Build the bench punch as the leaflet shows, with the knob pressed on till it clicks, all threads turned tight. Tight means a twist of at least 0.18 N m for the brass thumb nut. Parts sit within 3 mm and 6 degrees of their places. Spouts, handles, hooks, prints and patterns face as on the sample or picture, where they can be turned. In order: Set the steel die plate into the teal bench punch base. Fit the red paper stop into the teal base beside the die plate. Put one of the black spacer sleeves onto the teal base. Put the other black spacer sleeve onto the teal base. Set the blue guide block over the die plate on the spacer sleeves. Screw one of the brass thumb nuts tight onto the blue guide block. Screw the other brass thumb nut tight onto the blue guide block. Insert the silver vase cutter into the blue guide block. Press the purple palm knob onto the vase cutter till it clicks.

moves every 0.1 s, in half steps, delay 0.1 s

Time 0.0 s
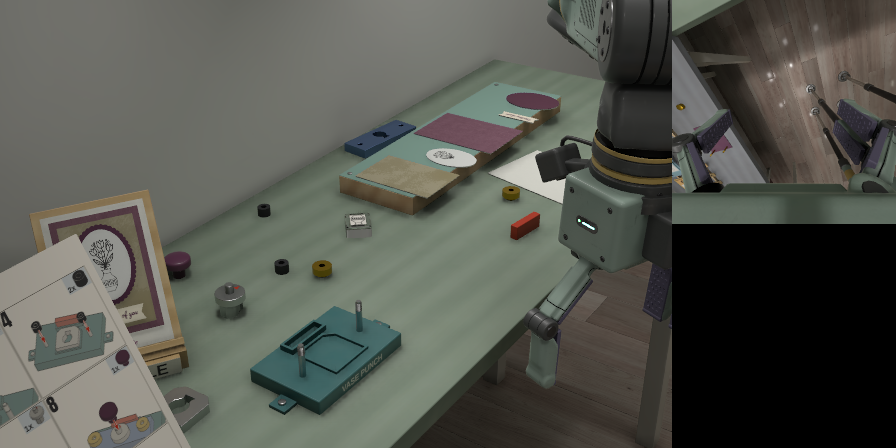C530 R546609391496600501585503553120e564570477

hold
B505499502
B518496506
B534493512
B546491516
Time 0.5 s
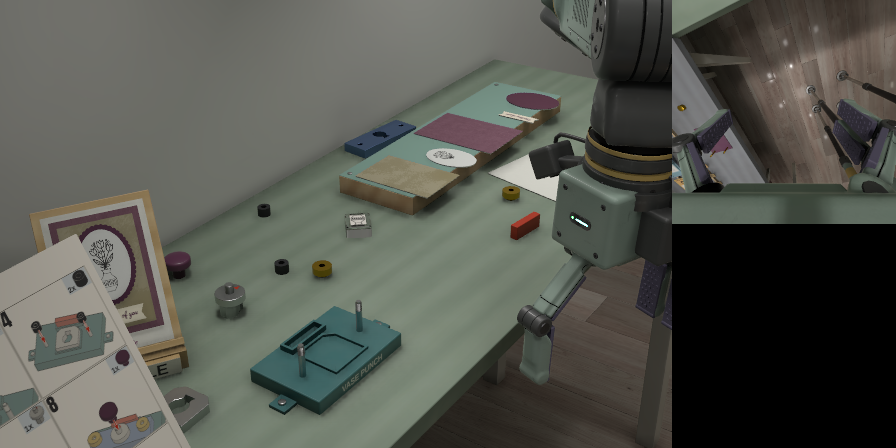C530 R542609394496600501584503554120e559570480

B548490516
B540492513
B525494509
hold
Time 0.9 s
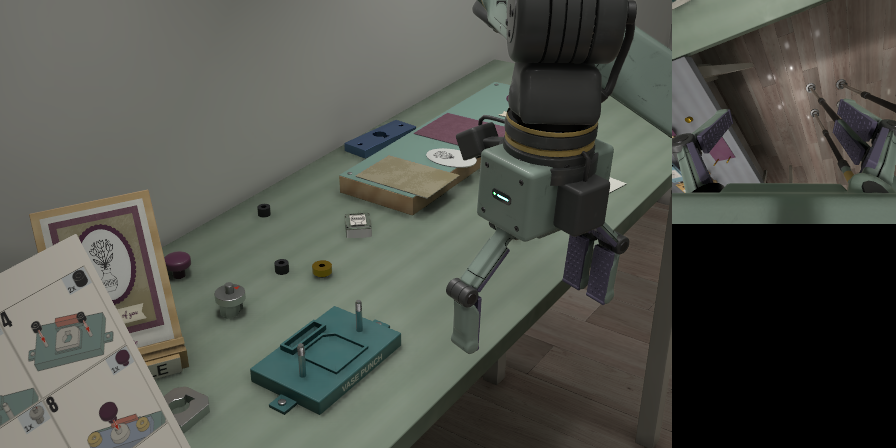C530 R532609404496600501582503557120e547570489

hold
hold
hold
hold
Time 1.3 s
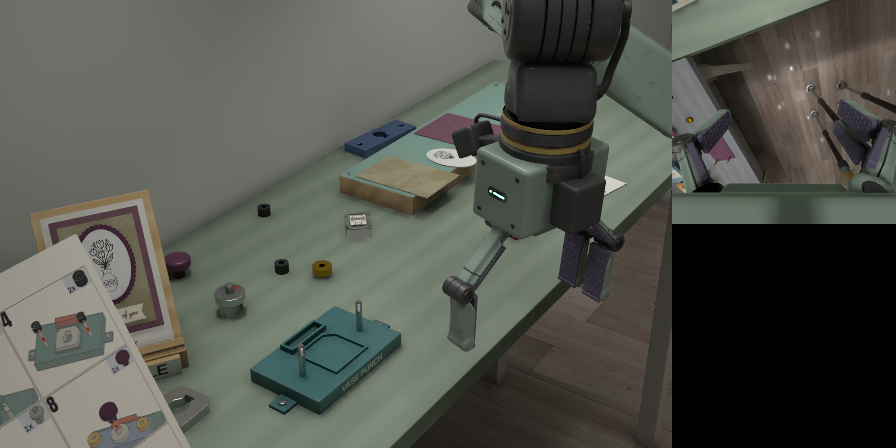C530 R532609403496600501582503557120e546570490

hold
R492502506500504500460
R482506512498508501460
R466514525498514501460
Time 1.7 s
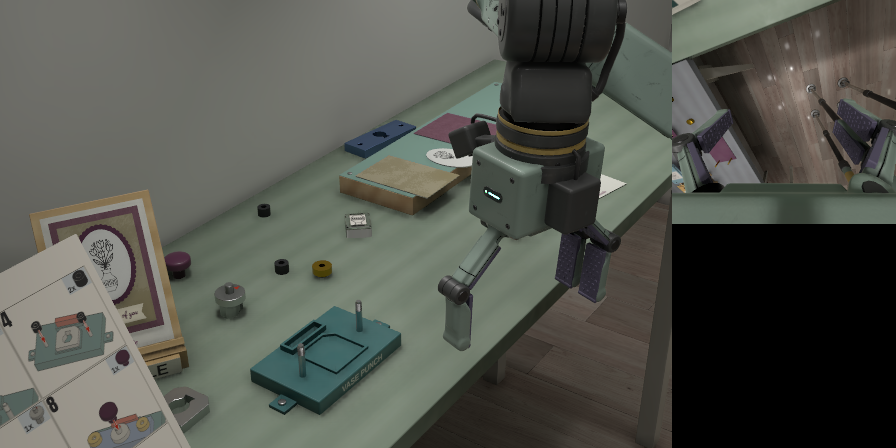C530 R530609404496600501583503555116e546571491

R449520536498520504460
R429524549498528504461e513522534
R418528557496532505500e514526536
R413532560496534505500e515526533
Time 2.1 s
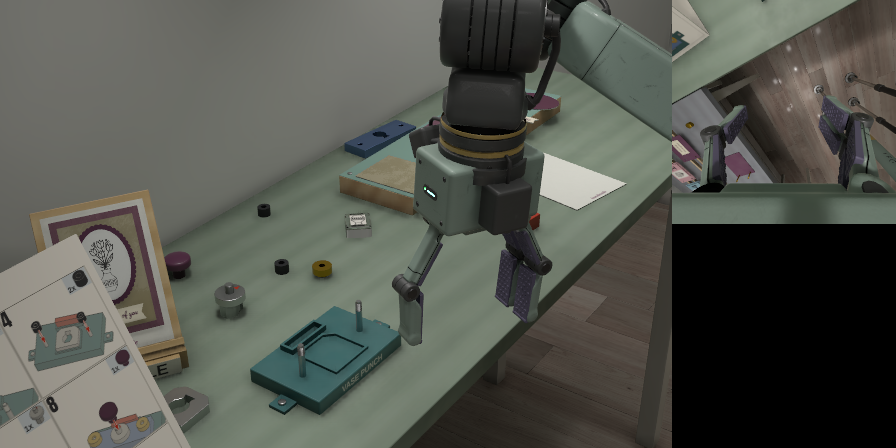C530 R519613412494600500591505542086e548573495

R411532561496536505500e514522529
R410532560495538503500e510522522
R410532560495538503500e505520516
R408532561497538502500e499520510
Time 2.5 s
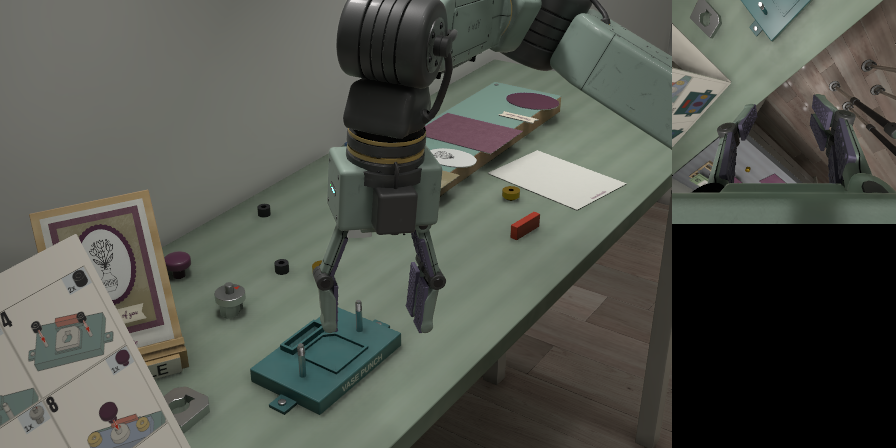C530 R499621426492600498599508514070e551580502

R409532558497538502500
R407534555496540501500
R405534548497540499500
R404532537496538498500
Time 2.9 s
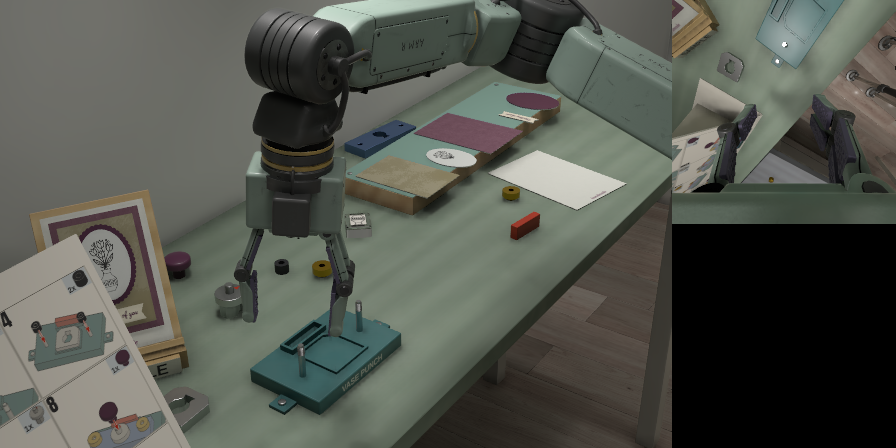C530 R480628438492600497599508486070e548583501

R400534530496540498500
R399536521496538498500
R399534514498536497500
R407534509497534495500
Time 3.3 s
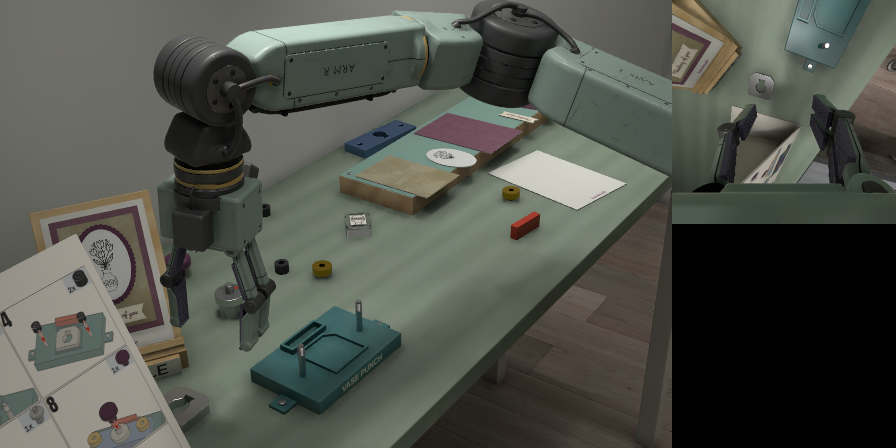C530 R459635443495600496591503459070e539588491

R423532508498530497500
R447530506499520498500
R464528504500514500500
R482522502
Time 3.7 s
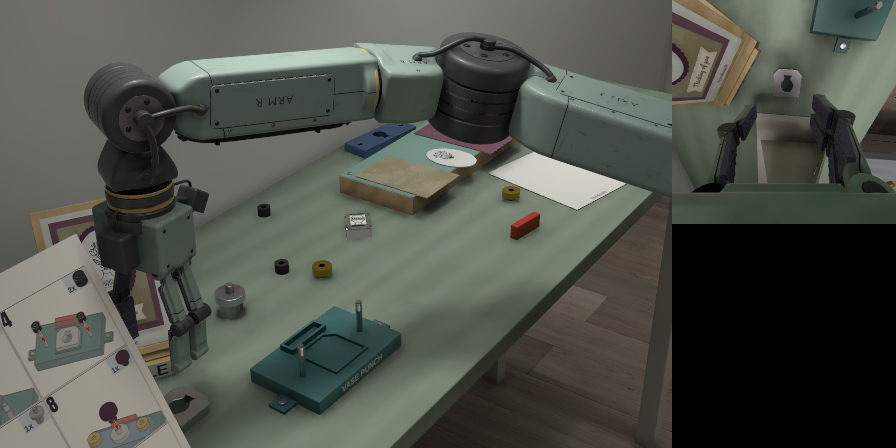C530 R447642445498600496584500445070e532592481

R493516500
R500512500
R502508499
hold
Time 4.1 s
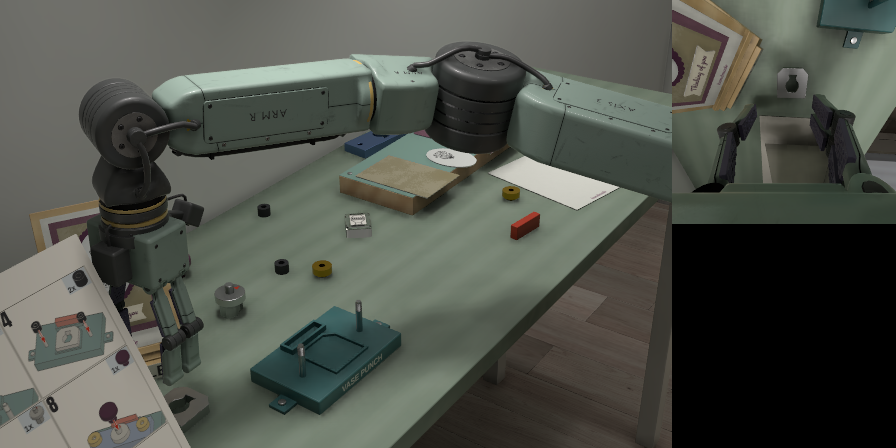C530 R446644445497600496583500444070e532593481

R500500500
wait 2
R503506501
R507514500500502500500
R512526499
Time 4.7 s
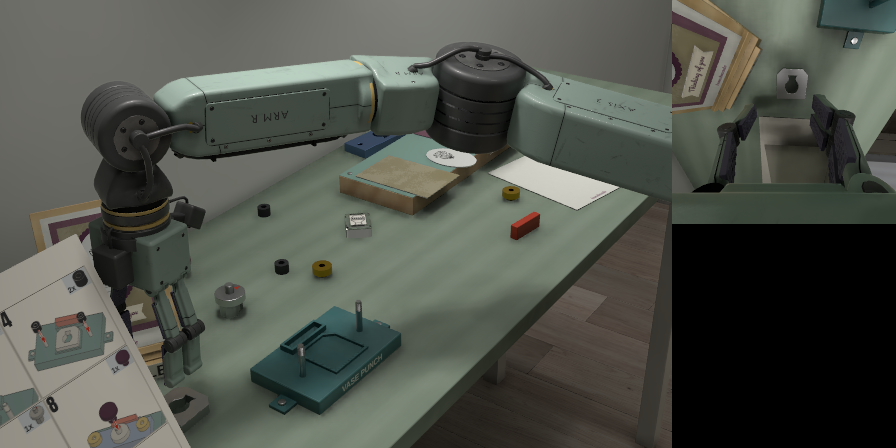C530 R447646445497600496583500444070e532594482

R516534499500504500500
R517540501
R517542503500504500500
R514540503
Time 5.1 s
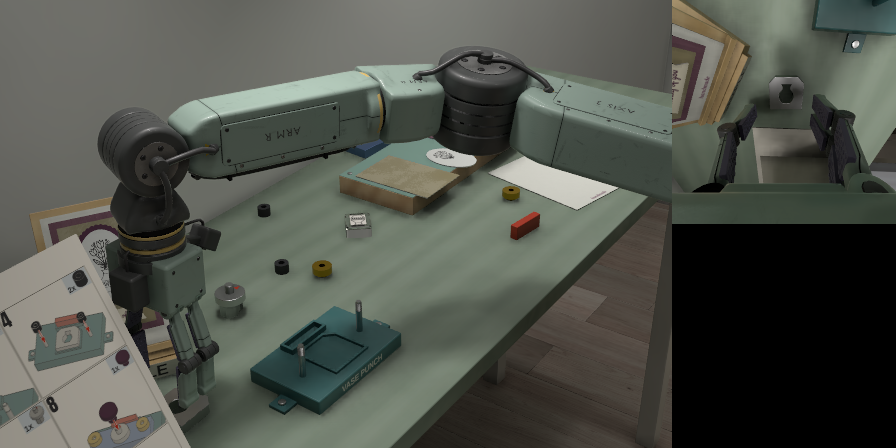C530 R450653445497600496582501443070e533596485

R509534503e504524514
R505526504
R502518503
hold
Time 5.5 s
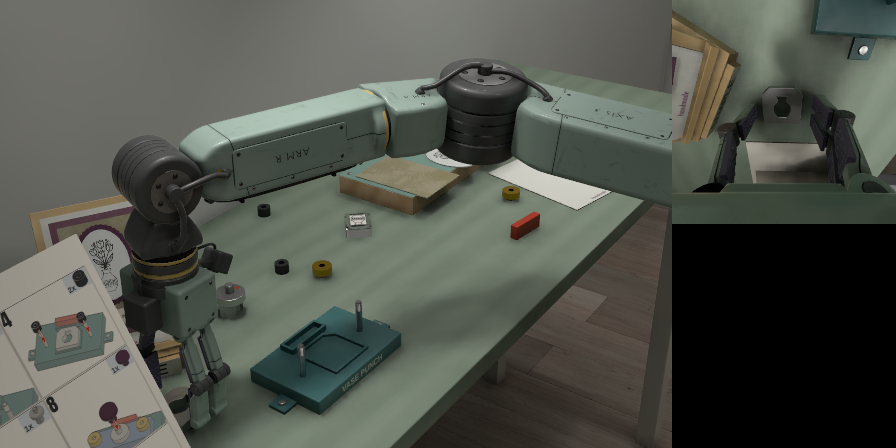C530 R452659446497600496581501442070e535600489

hold
R500500500
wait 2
R500502500
R498504501
R499506503
R499508503
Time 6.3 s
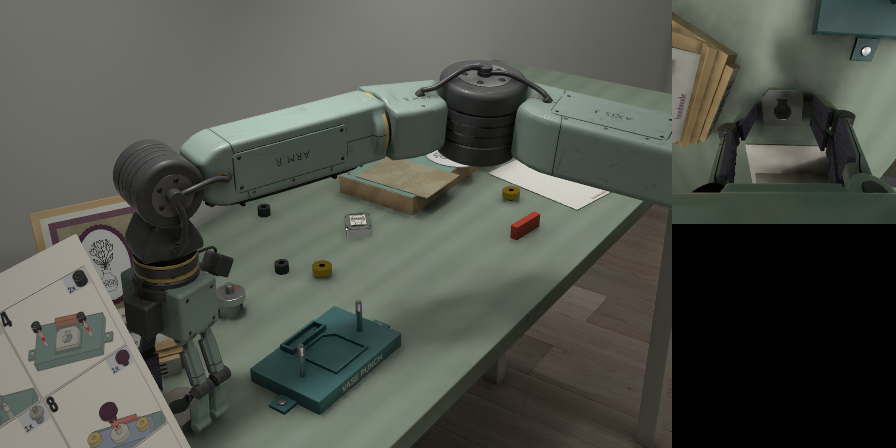C530 R452660446497600496581500442070e535601489

R501508502
hold
R500502500
R500500500499502498472
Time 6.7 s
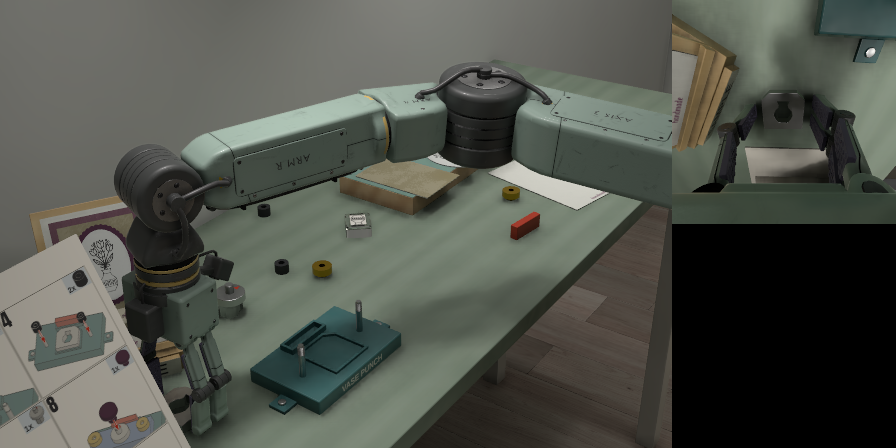C530 R452661446497600496581500442070e535602489

hold
R500500500500500500500
hold
hold
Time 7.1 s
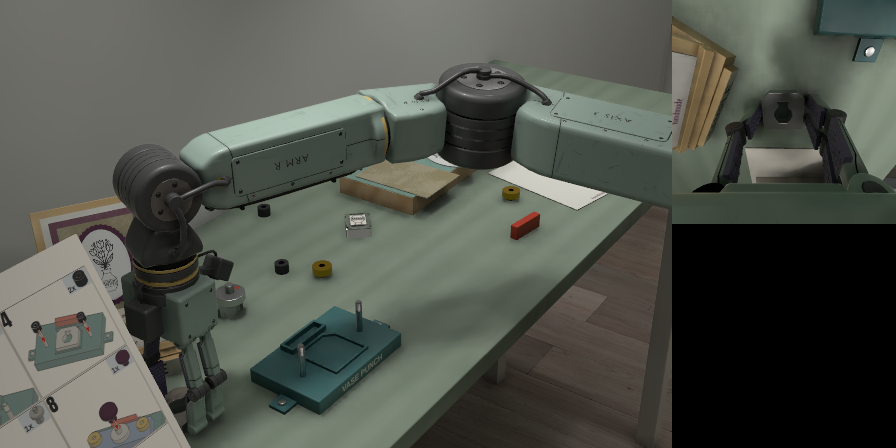C530 R452661446497600496581500441051e535602489

hold
hold
hold
hold
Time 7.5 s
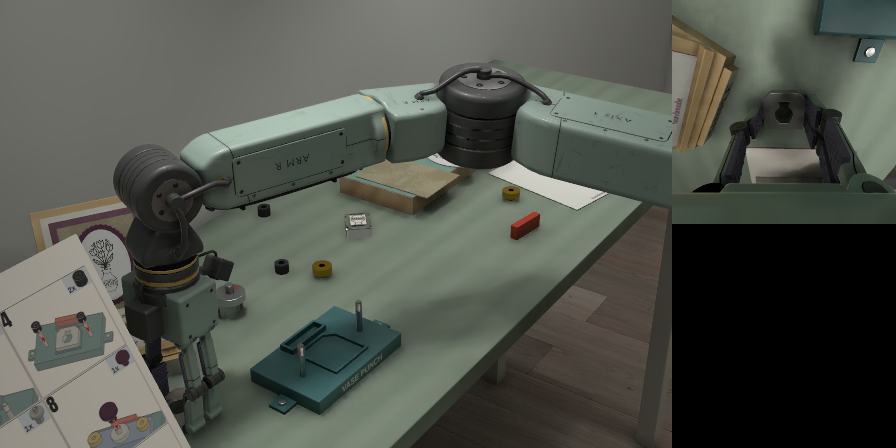C530 R452661446497600496581500441051e535602489

hold
R500494500
R500486500
R500472500
R501458502500498500500
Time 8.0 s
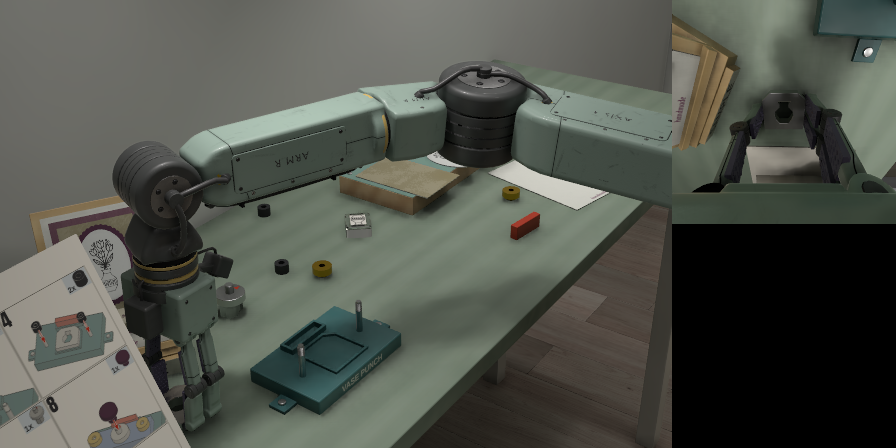C530 R452659446497600496581500441051e535601489

R503448508499492503500
R506448513502486506500
R510454519503478508500
R514462522504472509500
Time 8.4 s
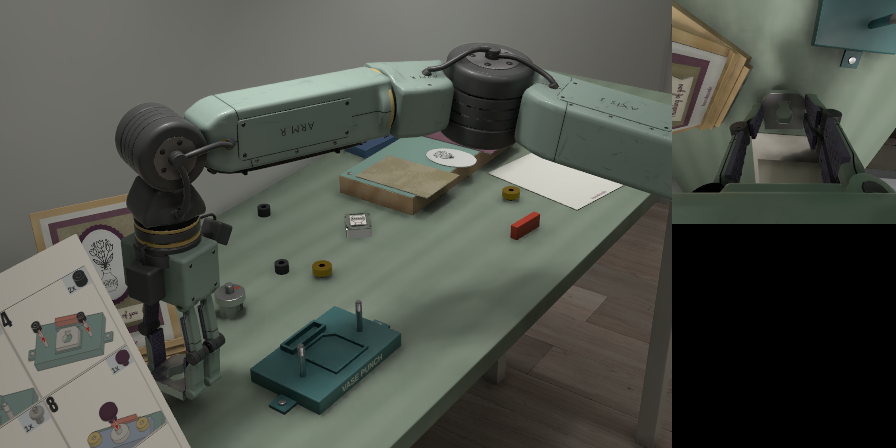C530 R453649449494600496586503449051e537595491

R516468528505466511500
R517472529506464513500
R519474528508464512500
R522474526507464510500
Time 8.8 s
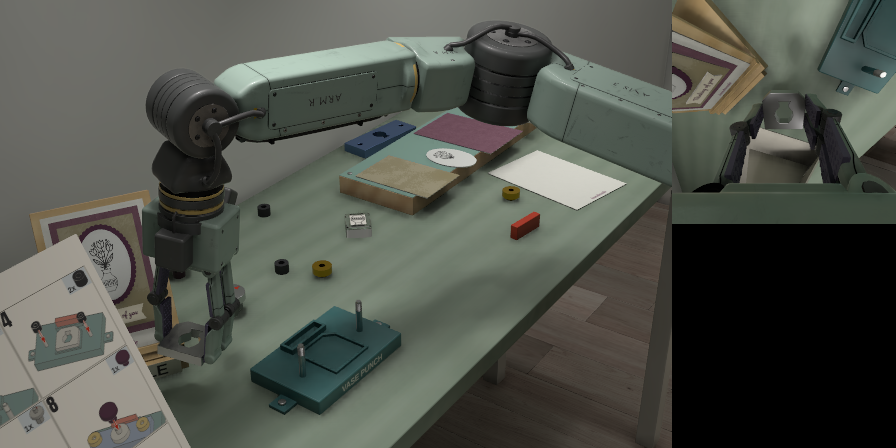C530 R456644454487599498594512469051e542593497

R524478522507462507500
R528482517508462504500
R532486508508462502500
R534490504507462500500
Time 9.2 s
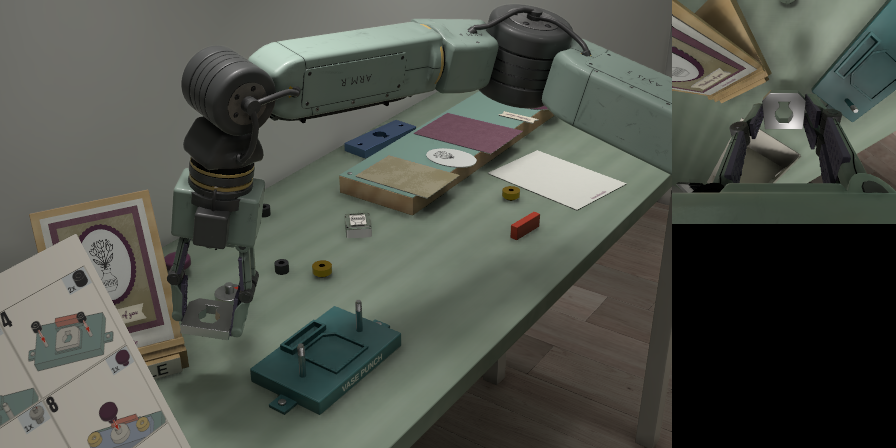C530 R462640458482598499598518500051e550590505

R536492500506462498500
R538494499506462498500
R539496501507462496500
R540498502506462494500
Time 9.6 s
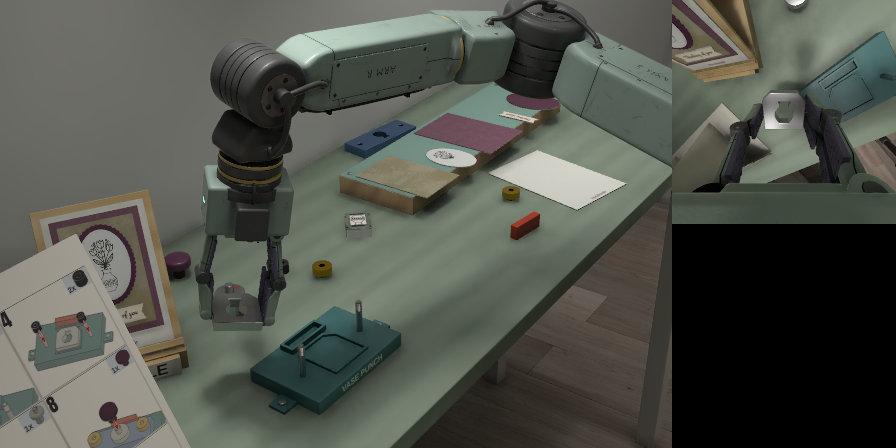C530 R470639458483599500595516528051e554590509

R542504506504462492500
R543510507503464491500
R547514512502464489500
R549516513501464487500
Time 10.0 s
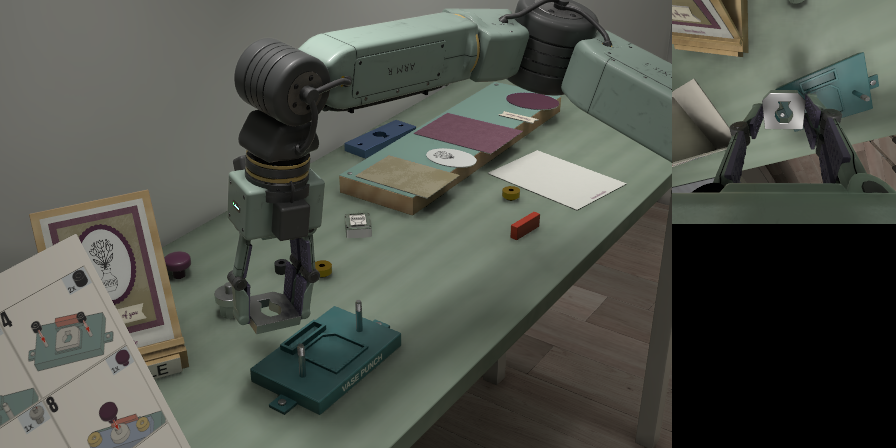C530 R479641460490599499585509552051e558591513

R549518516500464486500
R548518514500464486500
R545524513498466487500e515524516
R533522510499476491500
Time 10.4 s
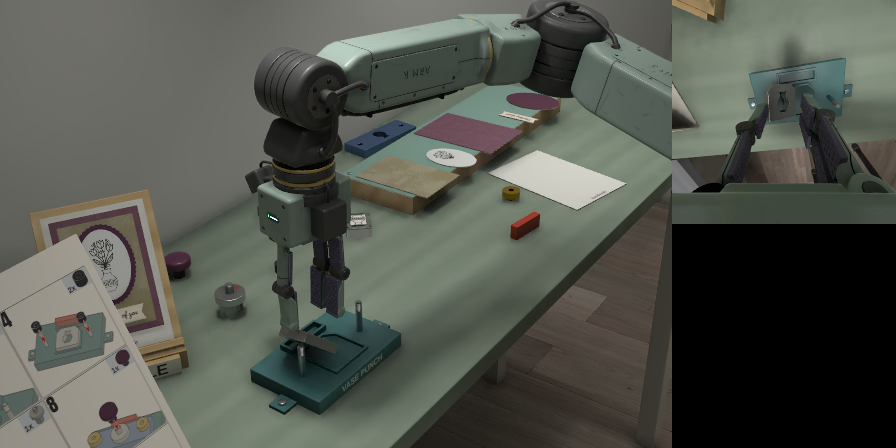C530 R489645463500600497569502572042e562594517

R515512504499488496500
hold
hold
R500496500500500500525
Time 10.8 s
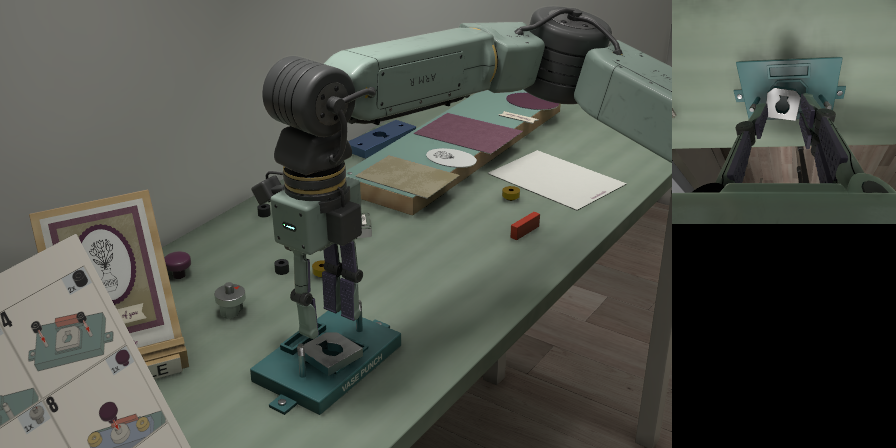C530 R490646463502600497565501576042e563596517

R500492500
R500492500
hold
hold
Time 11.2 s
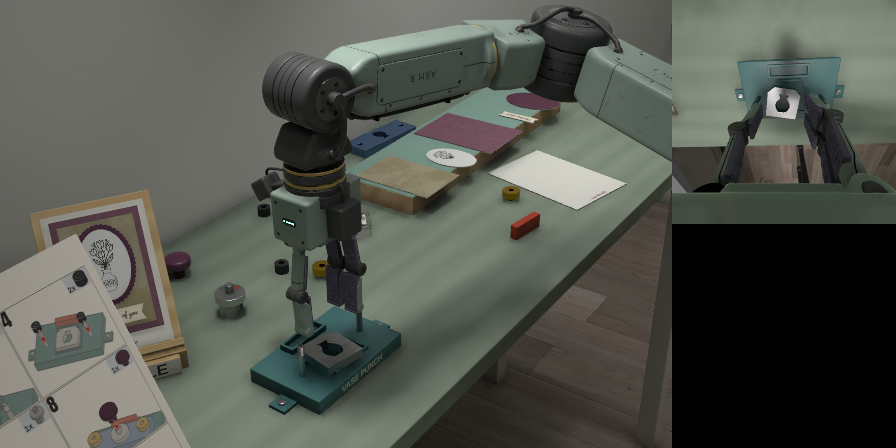C530 R490645463501600497565501576063e563595517

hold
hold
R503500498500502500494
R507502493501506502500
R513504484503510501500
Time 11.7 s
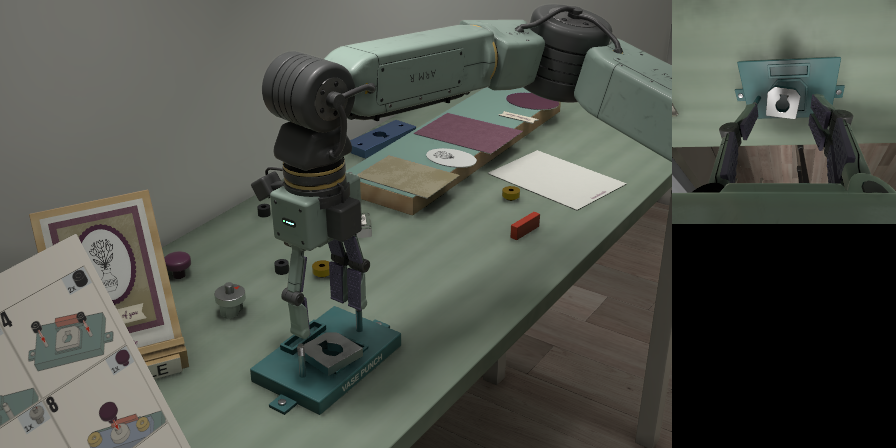C530 R491645463501600497566501575065e563595517

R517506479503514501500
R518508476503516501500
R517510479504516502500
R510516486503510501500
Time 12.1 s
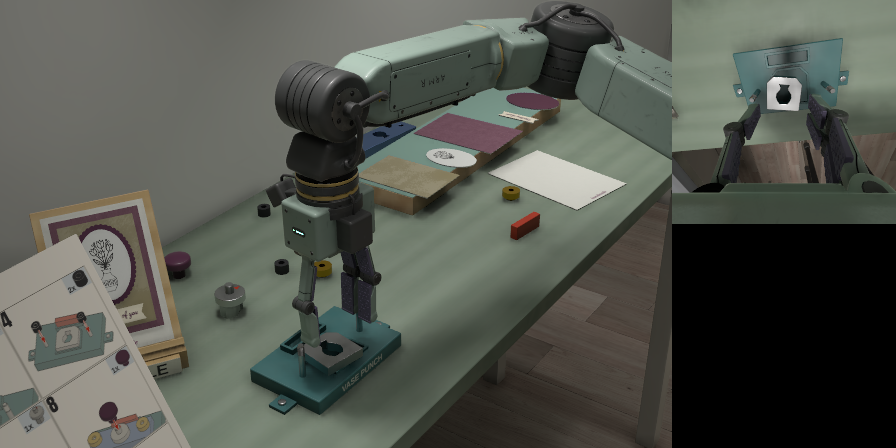C530 R494646459501600499572501569061e563594517

R504522495503506501500
R499524503
R499526503
R498526504
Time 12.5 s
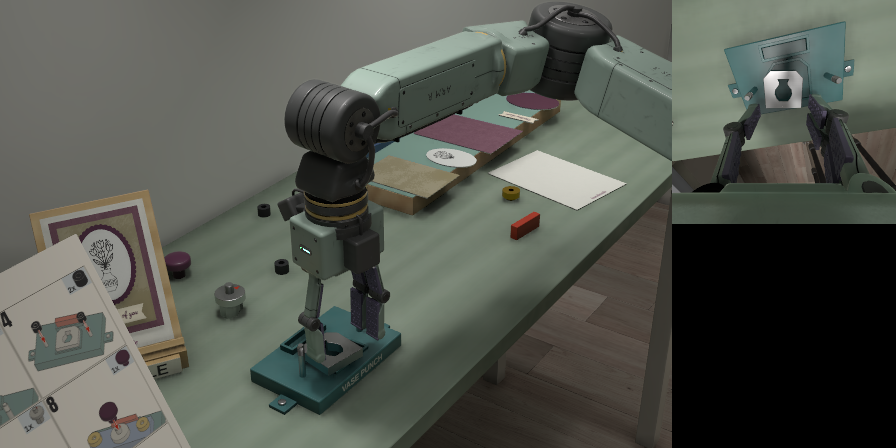C530 R495650458500600501576500565061e563594517

R497524502
R497518502
R498510501
hold
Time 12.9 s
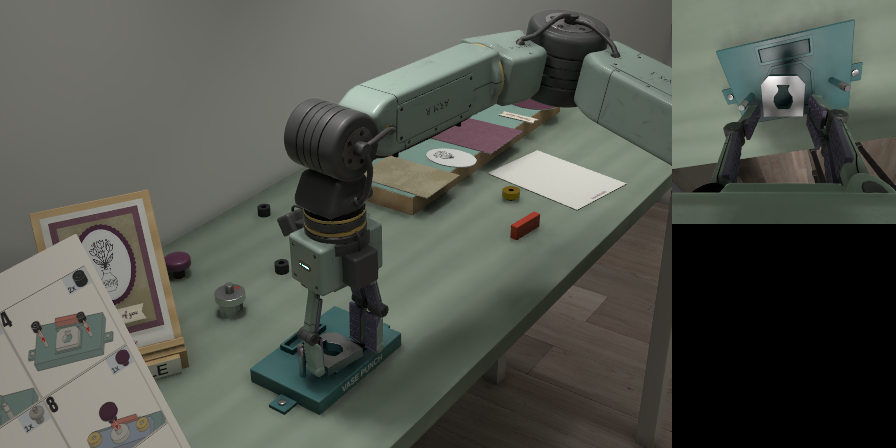C530 R495655458500600501576500565061e563597518

hold
R500500500500500500480
hold
hold
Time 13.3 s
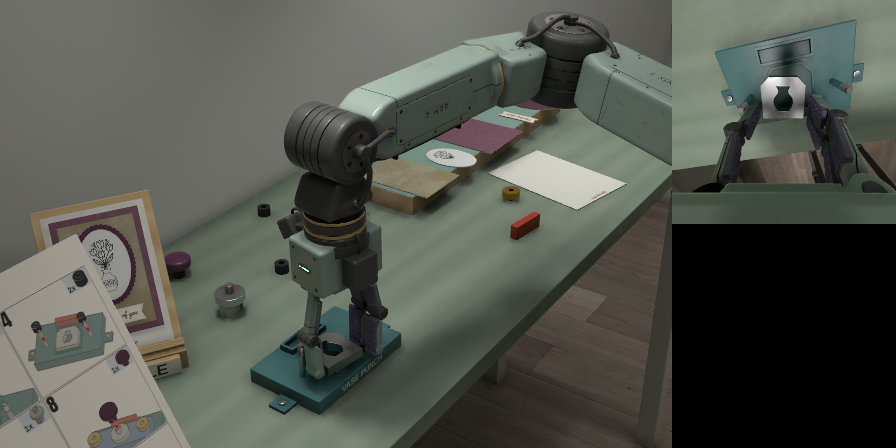C530 R494656458500600501576500565056e563597518

hold
hold
hold
hold
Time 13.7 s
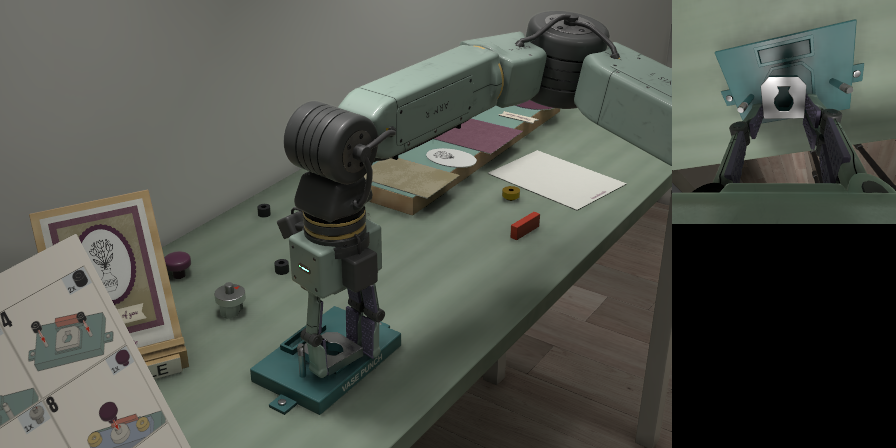C530 R494656458500600501576500565051e563597518

hold
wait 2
R500498500
R499496503500498500500
R501492504500494500500
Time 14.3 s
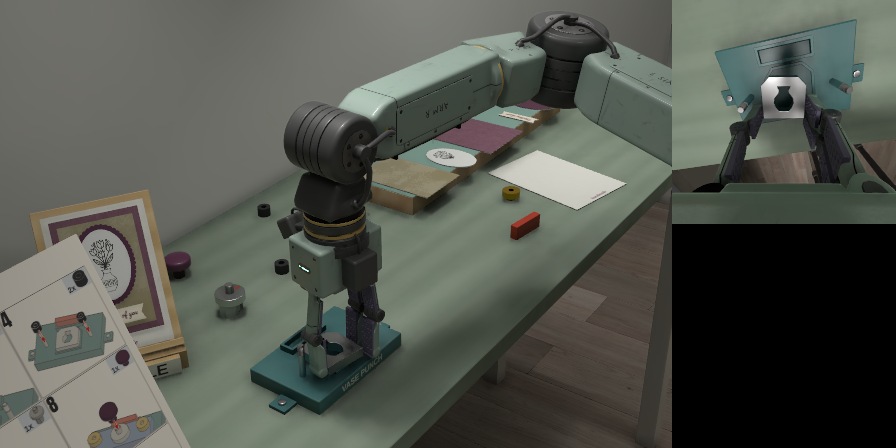C530 R494656458500600501576500565051e563597518

R503490508500488500500
R503490512500482500500
R503494515500478500500
R503494512500482500500
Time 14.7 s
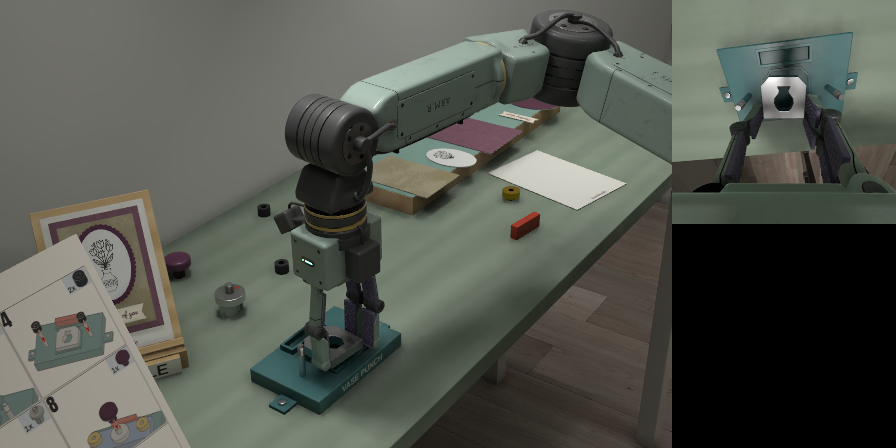C530 R495654460500600500569500572051e564597518

R504496509500486500500
hold
hold
hold
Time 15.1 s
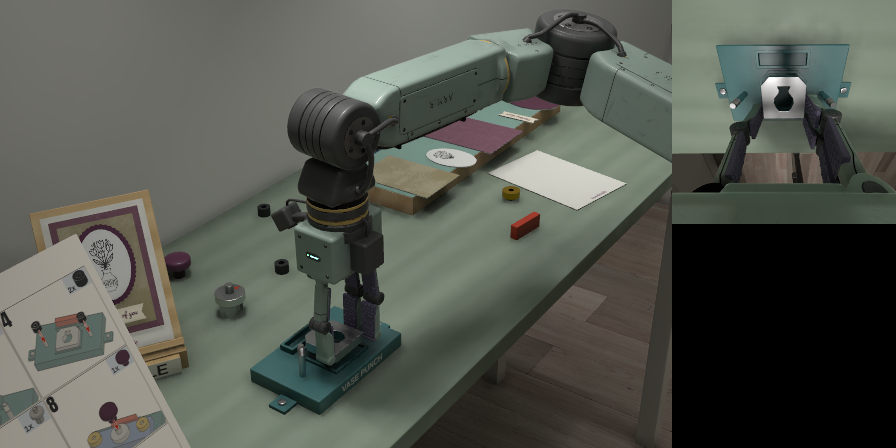C530 R495654462500600500563500578051e565597519

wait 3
R497500499
R497504499
R500506500
R500506500
R500508500
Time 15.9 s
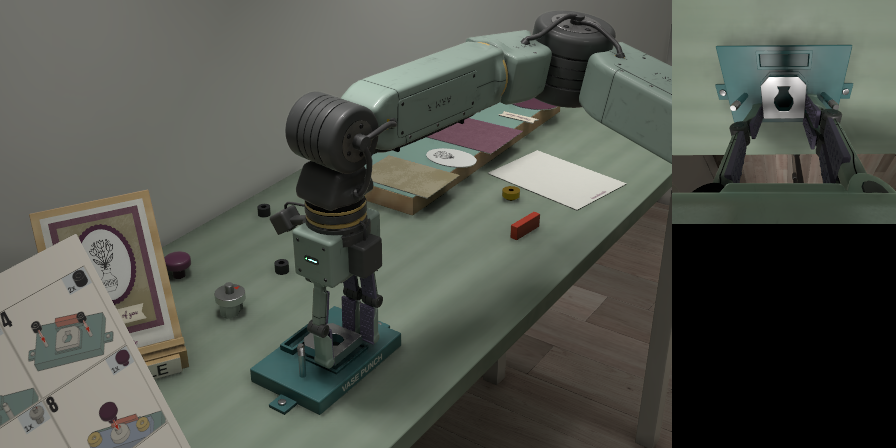C530 R495655462500600500563500578051e565597519

R500508500
hold
R500502500
hold
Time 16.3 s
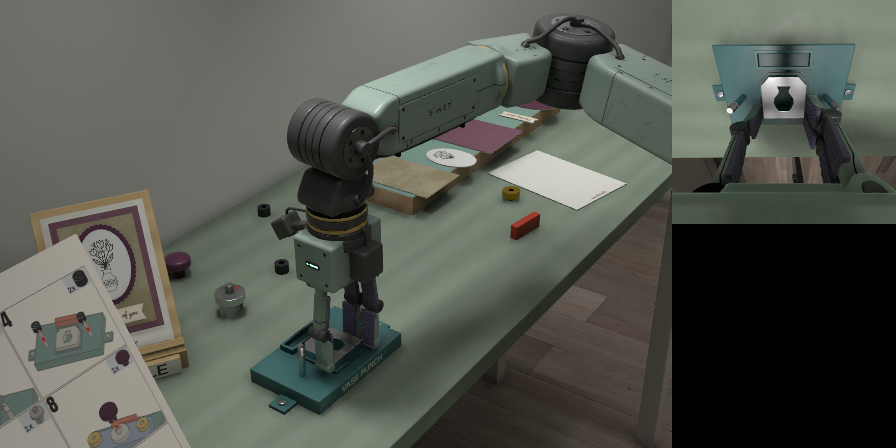C530 R495656462500600500563500578051e565598519

hold
R500502500500500500510
R500502500500500500507
hold
hold
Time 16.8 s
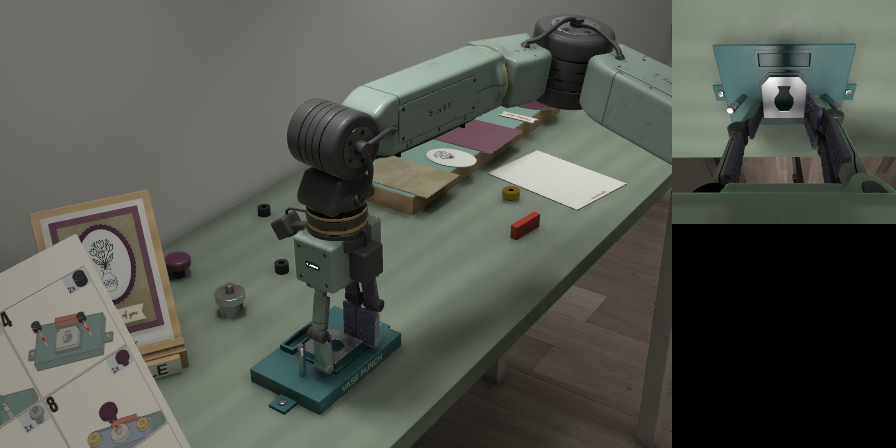C530 R495656462500600500563500578058e565598519

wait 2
R500494500
R500486500
R500470500
R500456500
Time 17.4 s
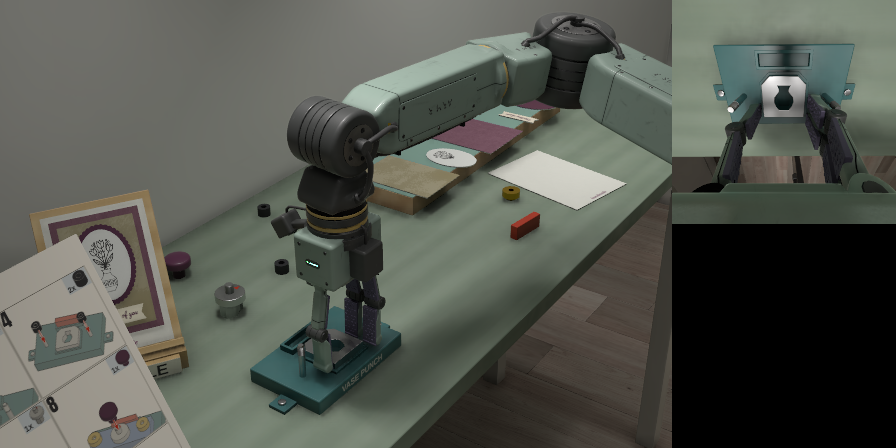C530 R495655462500600500563500578058e565598519

R502444503
R506442506501496502472e507478500
R518452517502490503500
R530470528502482503500
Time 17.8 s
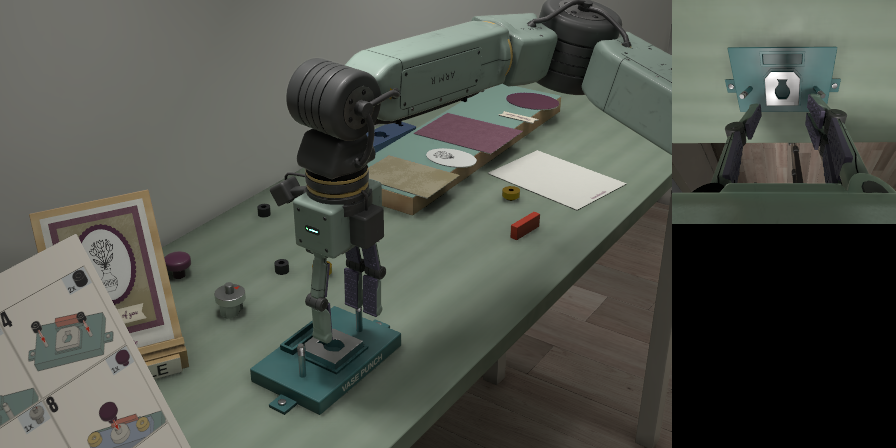C530 R496645462499600500562500578058e566593519

R548488543503474505500
R559504552504468507500
R567514561507464507500
R569520565507462507500
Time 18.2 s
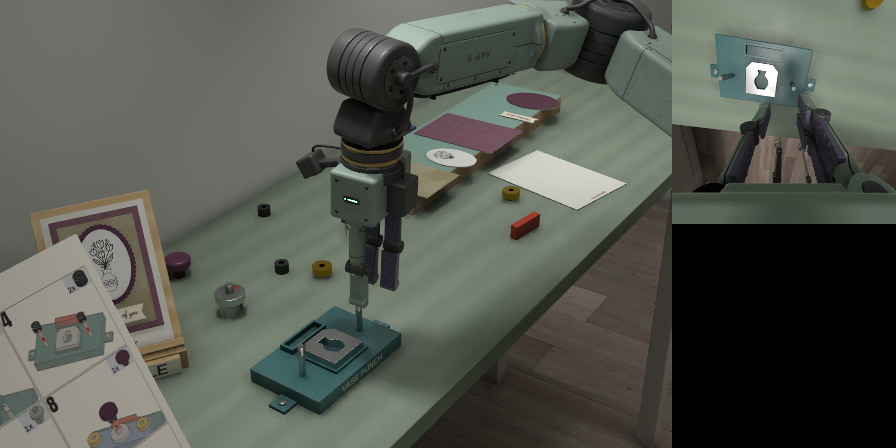C530 R506642472494600503545500590030e583594527

R567520566509462506500
R570518569509462506500e606536526
R569510575509462503500
R567506583509460499500
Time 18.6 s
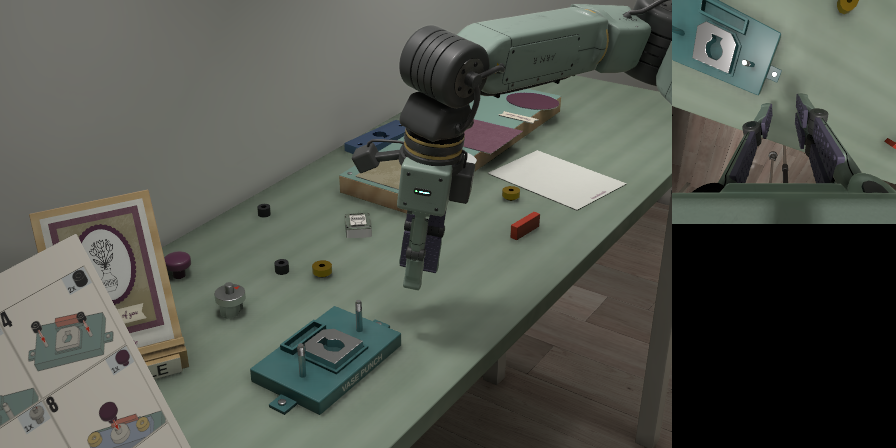C530 R521645486487599506519496598030e605600533

R562500591509460496500
R560496595510462493500
R558492598510462493500
R559490600509460492500
